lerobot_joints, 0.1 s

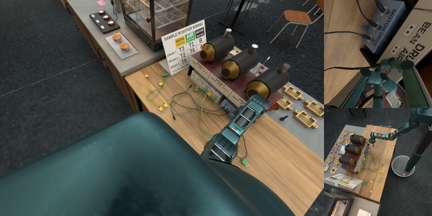R joints -14 36 66 0 -100 8, 658 130 153, 67 7 -74, 74 8 67, 23, tips 0 29 104, 13 8 146, -13 7 146. Torso joints 834. Base. Head 61 60. Camera 61 58 852, 24 43 -87, 87 -49 0
{"j1.pos": -14.1, "j2.pos": 35.9, "j3.pos": 65.6, "j4.pos": -0.4, "j5.pos": -99.5, "j6.pos": 8.2, "grip.pos": 16, "thumb_x.pos": 0.0, "thumb_y.pos": 29.4, "thumb_z.pos": 104.4, "index_x.pos": 13.1, "index_y.pos": 7.6, "index_z.pos": 145.9, "middle_x.pos": -13.0, "middle_y.pos": 7.5, "middle_z.pos": 146.3, "t1.pos": 834.5, "forward.pos": 0.0, "left.pos": 0.0, "turn_left.pos": 0.0, "pan.pos": 60.7, "tilt.pos": 60.3}

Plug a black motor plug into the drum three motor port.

{"j1.pos": -14.1, "j2.pos": 35.9, "j3.pos": 65.8, "j4.pos": -0.4, "j5.pos": -99.6, "j6.pos": 8.2, "grip.pos": 23, "thumb_x.pos": 0.0, "thumb_y.pos": 29.4, "thumb_z.pos": 105.4, "index_x.pos": 21.0, "index_y.pos": 11.8, "index_z.pos": 146.3, "middle_x.pos": -20.8, "middle_y.pos": 11.7, "middle_z.pos": 146.7, "t1.pos": 834.5, "forward.pos": 0.0, "left.pos": 0.0, "turn_left.pos": 0.0, "pan.pos": 60.7, "tilt.pos": 60.3}
